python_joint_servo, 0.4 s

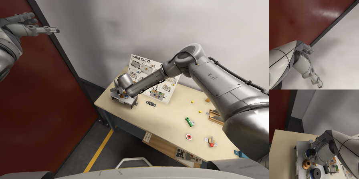R joints 80 20 -114 87 29 -43 103, 644 87 125, -1 0 -100, 92 39 0, 19, tips 15 32 134, 26 68 135, 7 66 135, -11 43 69. L joints 24 73 12 144 -147 77 -41, 552 290 635, 83 -56 -10, -56 -82 -7, 104, tips 9 10 133, 25 -112 135, 6 -113 135, -11 -113 131. Torso joints 888. Base. Camera 132 -3 780, 62 -3 -78, -5 -100 0
right.servo_j([1.402, 0.349, -1.991, 1.522, 0.508, -0.758, 1.793])
right.gripper.move(0.019)
right.move_thumb(0.015, 0.032, 0.134)
right.move_index(0.026, 0.068, 0.135)
right.move_middle(0.007, 0.066, 0.135)
right.move_ring(-0.011, 0.043, 0.069)
left.servo_j([0.426, 1.267, 0.208, 2.516, -2.567, 1.338, -0.710])
left.gripper.move(0.104)
left.move_thumb(0.009, 0.010, 0.133)
left.move_index(0.025, -0.112, 0.135)
left.move_middle(0.006, -0.113, 0.135)
left.move_ring(-0.011, -0.113, 0.131)
torso.move(0.888)
base.move(0.000, 0.000, 0.000)

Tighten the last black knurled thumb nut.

right.servo_j([1.338, 0.127, -1.812, 1.343, 0.828, -1.415, 2.295])
right.gripper.move(0.003)
right.move_thumb(0.017, 0.053, 0.127)
right.move_index(0.024, 0.057, 0.132)
right.move_middle(0.007, 0.058, 0.132)
right.move_ring(-0.011, 0.043, 0.066)
left.servo_j([0.420, 1.265, 0.206, 2.513, -2.573, 1.332, -0.711])
torso.move(0.890)
